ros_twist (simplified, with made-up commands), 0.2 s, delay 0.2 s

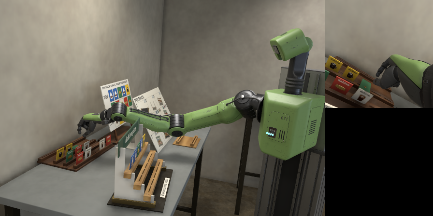R 550 -719 98, 17 -38 -91, 38 -82 42, 0, tips 20 42 124, 21 67 126, 5 35 76, -9 33 67. Base. Camera 1143 457 552, -66 -72 -23, -74 66 7

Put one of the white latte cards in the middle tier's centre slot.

twist: {linear: {x: 0.011, y: -0.001, z: -0.008}, angular: {x: 0.00, y: 0.01, z: -0.01}}
gripper: {position: 0.000}
thumb: {thumb_x: 0.000, thumb_y: 0.000, thumb_z: 0.000}
index: {index_x: 0.000, index_y: 0.000, index_z: 0.000}
middle: {middle_x: 0.000, middle_y: 0.000, middle_z: 0.000}
ring: {ring_x: 0.000, ring_y: 0.000, ring_z: 0.000}
cmd_vel: {linear: {x: -0.026, y: 0.000}, angular: {z: 0.04}}
